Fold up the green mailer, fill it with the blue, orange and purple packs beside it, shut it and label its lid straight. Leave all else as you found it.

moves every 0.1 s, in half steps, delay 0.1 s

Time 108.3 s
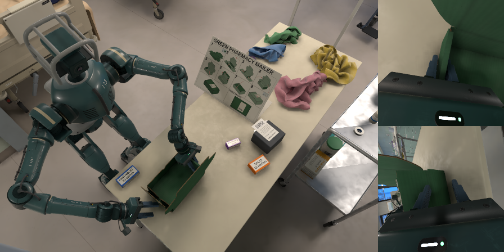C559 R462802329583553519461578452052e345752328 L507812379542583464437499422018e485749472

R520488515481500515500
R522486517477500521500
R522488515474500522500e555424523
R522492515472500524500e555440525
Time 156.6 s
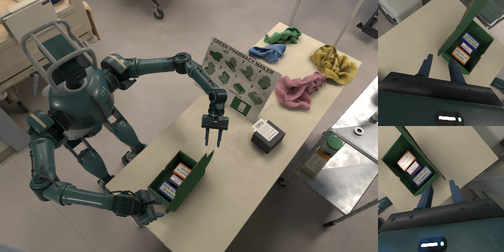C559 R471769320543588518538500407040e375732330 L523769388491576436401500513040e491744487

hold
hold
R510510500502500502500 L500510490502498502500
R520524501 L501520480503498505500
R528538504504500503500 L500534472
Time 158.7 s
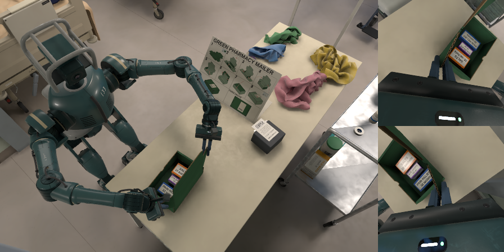C559 R474780327541589520539503408004e378735331 L515778382490578438401497513006e491747484

L504500503500498500500
R496500497500510500500 L499500504500488500497
R495500503498524498500 L493500503498474498500
R493502509496534497497 L491500505498466498500
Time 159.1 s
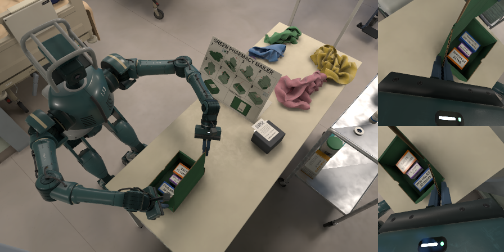C559 R474780327542589518535503406004e378735331 L515778381493578438400498509003e491747485

R492502511496538497500 L489500504498462498500e496476528
R493502509498538498500 L490500502498462500500e495472519
R495502509500538498500 L488500502498460500507
R497502508500540500500 L490500500500462500500
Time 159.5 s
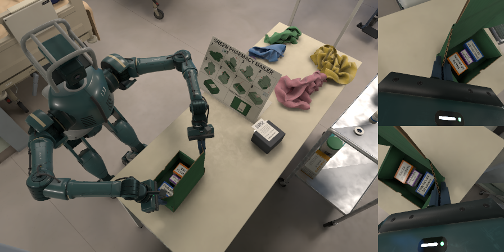C559 R473780330547588504510500400002e373730330 L512779382512577437402500482002e491743490

R499502508502540500507 L490500498500462502500
R500502510502538500500 L490500497500462502500
R500502510502538502500 L488500496500462500500
R500502512500538500500 L489500494500462500500
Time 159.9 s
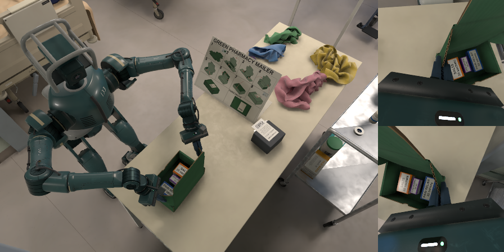C559 R473780333547588491482500402002e373724332 L510779381529577442410500456003e490738489

R502502512500538500500e518468527 L489500492500462500500e493476469
R502502512500538498500 L489500494498464500500
R502502512498536498500 L489502494498464498500
R502504514497534493500 L487504494495466495500
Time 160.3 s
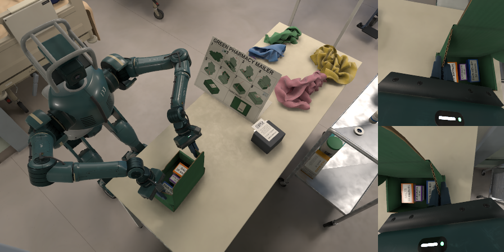C559 R474780336543587476452500412002e377716339 L507779380546575453428501430003e488733480

R498508514494532489500 L484506498491468491500
R494512515491526482500e505490509 L482510501486474486500
R492516515487520480500e499502496 L483514504483482481500
R488520512487512478500e496510489 L483516506481488477500
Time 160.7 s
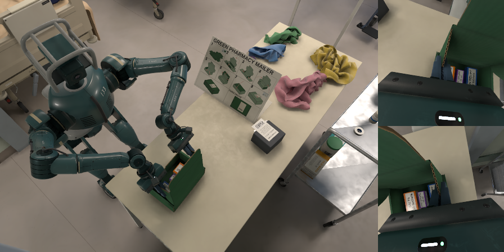C559 R473781338546580463437500422002e379713342 L504780380561567457442500418003e488733476

R486524512487506478500e494514487 L484518510480496475500
R484528512489502482500e494518485 L484522510480500473500
R484530510490498486500e495530477 L486524510480502471500
R485532508491498491507e497534477 L489526508482502471500
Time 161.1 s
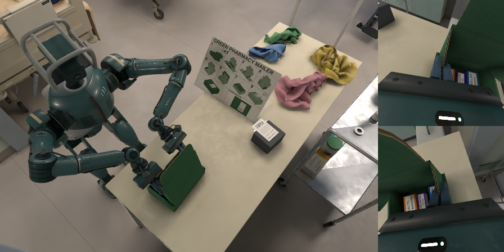C559 R471785341558567453435503424003e377715340 L501784382574544449445498417003e489737476

R487534506495498493500 L491526507482502473500e504532486
R489536506495498493500 L491528507482502473500e504536484
R491534505493498493500 L493530507482502473500e501538478
R493528503495498495500 L493524505487502480500e500534484
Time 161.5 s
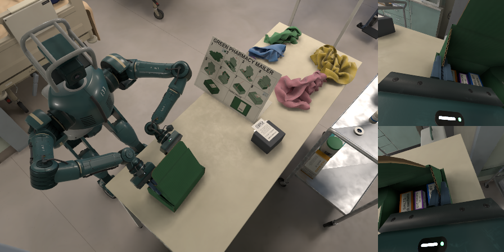C559 R468790343564559450437503422003e377721336 L498788384580519443443497418003e490744473

R496518499 L498514502495502491500e499518492
hold
R500506498
L500506498
